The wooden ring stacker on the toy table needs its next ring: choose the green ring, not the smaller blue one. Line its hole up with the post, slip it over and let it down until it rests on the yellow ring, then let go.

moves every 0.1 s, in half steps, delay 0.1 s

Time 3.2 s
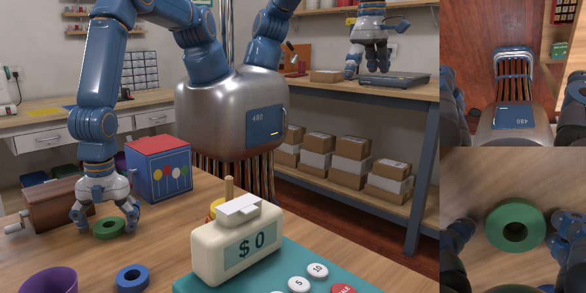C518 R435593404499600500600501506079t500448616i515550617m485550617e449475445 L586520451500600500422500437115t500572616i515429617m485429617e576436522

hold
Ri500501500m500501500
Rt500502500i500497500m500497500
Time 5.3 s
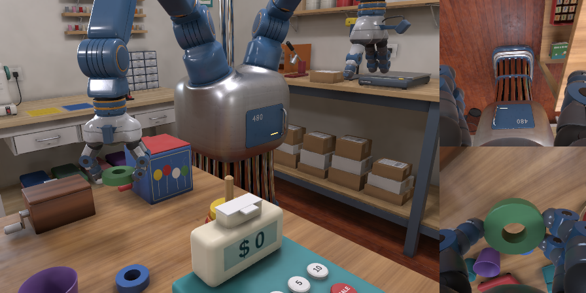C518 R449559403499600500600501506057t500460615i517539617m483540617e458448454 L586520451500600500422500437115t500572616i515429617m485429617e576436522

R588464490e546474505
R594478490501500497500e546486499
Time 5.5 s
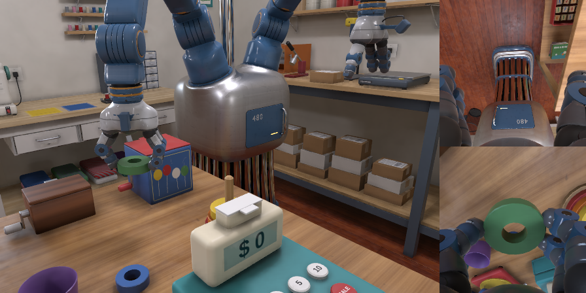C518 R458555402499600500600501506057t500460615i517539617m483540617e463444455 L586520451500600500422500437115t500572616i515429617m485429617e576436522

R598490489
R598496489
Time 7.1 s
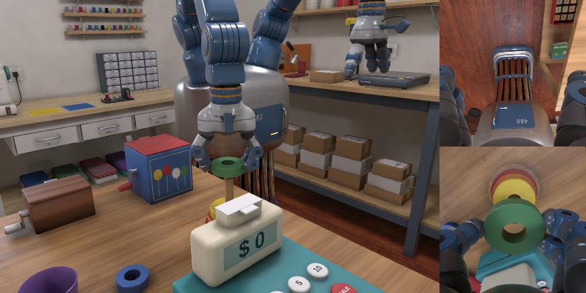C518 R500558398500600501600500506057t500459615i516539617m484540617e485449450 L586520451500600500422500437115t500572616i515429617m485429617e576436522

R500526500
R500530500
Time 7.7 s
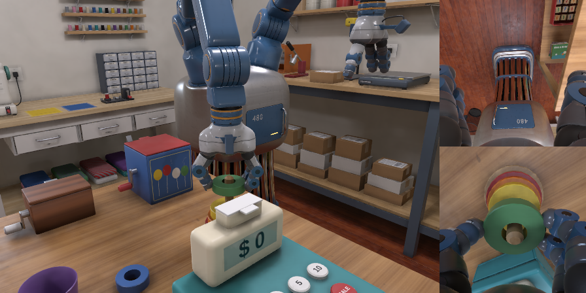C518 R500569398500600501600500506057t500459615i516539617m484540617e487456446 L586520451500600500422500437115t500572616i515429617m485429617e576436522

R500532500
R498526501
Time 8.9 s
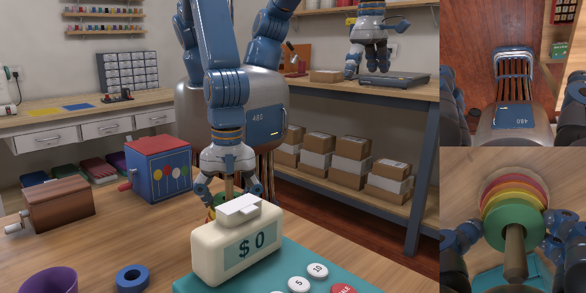C518 R500576398500600500600500506059t500458616i517540617m483541618e487461444 L586520451500600500422500437115t500572616i515429617m485429617e576436522

Rt500499500
Rt500498500i499502500m501502500
Rt500498500i499502500m501502500
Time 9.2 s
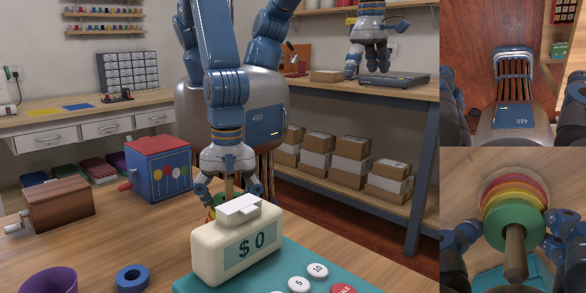C518 R500577398500600500600500506062t500457616i517541617m484542617e487461444 L586520451500600500422500437115t500572616i515429617m485429617e576436522

Rt500494500i499506500m501506500
Rt500490500i499512500m501510500
Rt500492500i499510500m501507500
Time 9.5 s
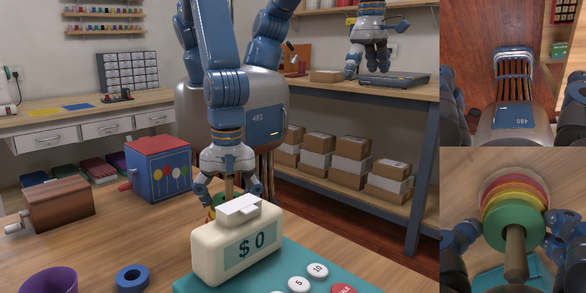C518 R500577398500600501600500506067t500454616i516543617m484545618e487462444 L586520451500600500422500437115t500572616i515429617m485429617e576436522

Ri499506500
hold
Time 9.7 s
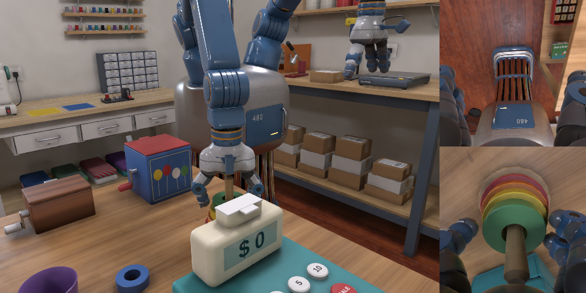C518 R500577398500600500600500506078t500449616i516550617m485550618e487462444 L586520451500600500422500437115t500572616i515429617m485429617e576436522

R501498502
R501496502
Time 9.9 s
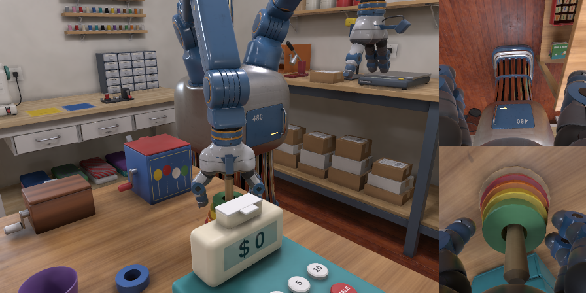C518 R500577398500600501600500506080t500448616i515551617m485550618e487461444 L586520451500600500422500437115t500572616i515429617m485429617e576436522

R500486500
R500474500
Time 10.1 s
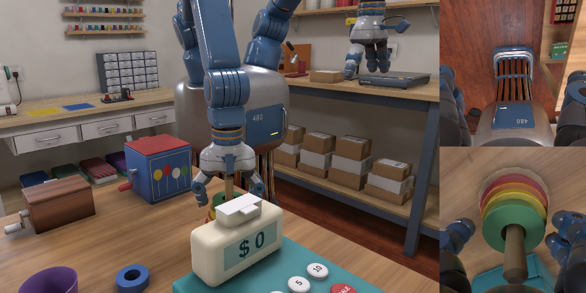C518 R500575398500600500600500506080t500448616i515551617m485550618e487461444 L586520451500600500422500437115t500572616i515429617m485429617e576436522

R500456500
R500438500
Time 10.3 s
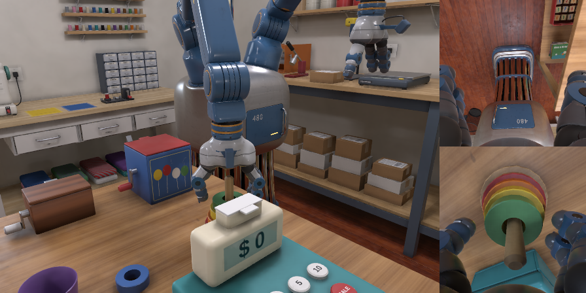C518 R500571398500600500600500506080t500448616i515551617m485550618e487457446 L586520451500600500422500437115t500572616i515429617m485429617e576436522

R500422500
R499414503
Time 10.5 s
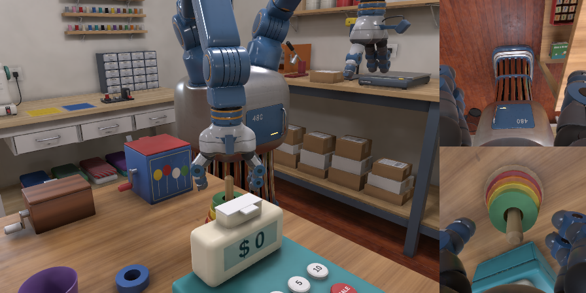C518 R500563398500600500600500506080t500448616i515551617m485550618e486452448 L586520451500600500422500437115t500572616i515429617m485429617e576436522

R501418502500500500500
R501430502
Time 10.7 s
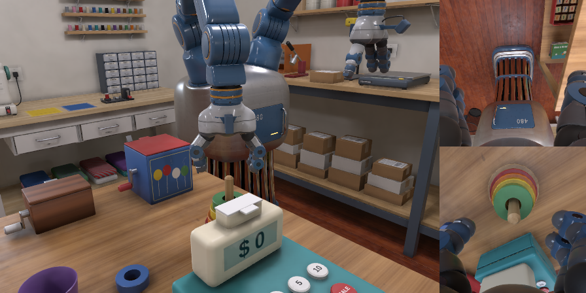C518 R500553398500600500600500506080t500448616i515551617m485550618e484446452 L586520451500600500422500437115t500572616i515429617m485429617e576436522

R500448500
R498466501
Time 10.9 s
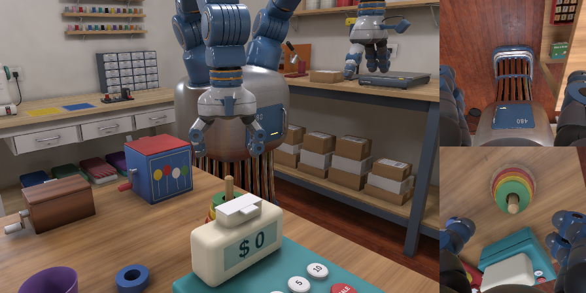C518 R500547398500600500600500506080t500448616i515551617m485550618e483443454 L586520451500600500422500437115t500572616i515429617m485429617e576436522

R500484500
R500496500
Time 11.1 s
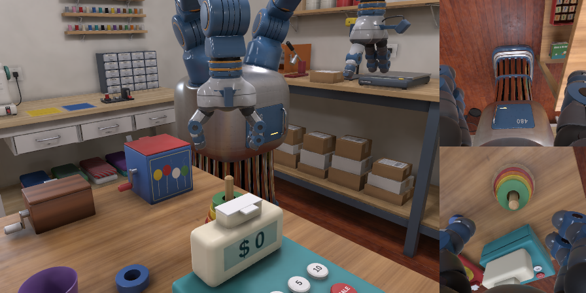C518 R500545398500600500600500506080t500448616i515551617m485550618e483442455 L586520451500600500422500437115t500572616i515429617m485429617e576436522

hold
hold
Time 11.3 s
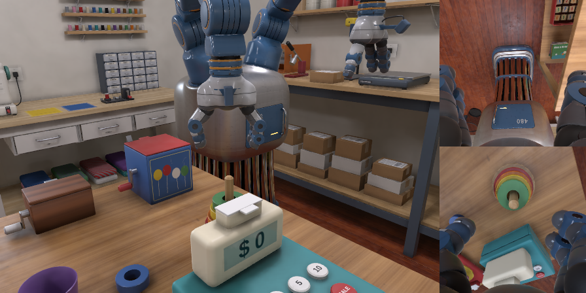C518 R500545398500600500600500506080t500448616i515551617m485550618e483442455 L586520451500600500422500437115t500572616i515429617m485429617e576436522

hold
hold
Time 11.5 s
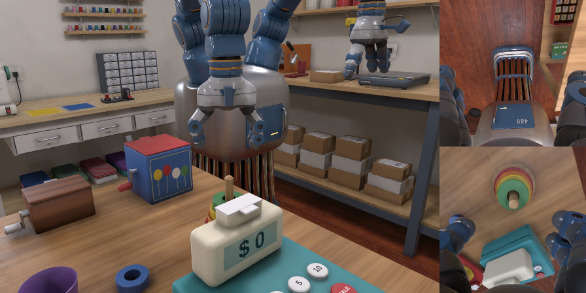C518 R500545398500600500600500506080t500448616i515551617m485550618e483442455 L586520451500600500422500437115t500572616i515429617m485429617e576436522

hold
hold
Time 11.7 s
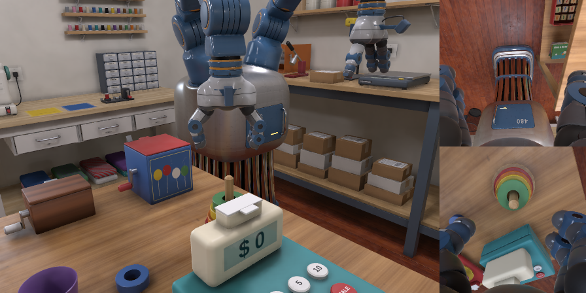C518 R500545398500600500600500506080t500448616i515551617m485550618e483442455 L586520451500600500422500437115t500572616i515429617m485429617e576436522

hold
hold
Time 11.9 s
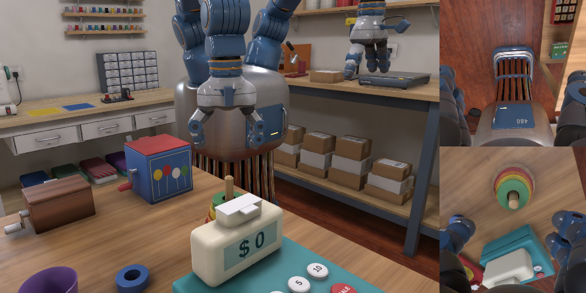C518 R500545398500600500600500506080t500448616i515551617m485550618e483442455 L586520451500600500422500437115t500572616i515429617m485429617e576436522

done
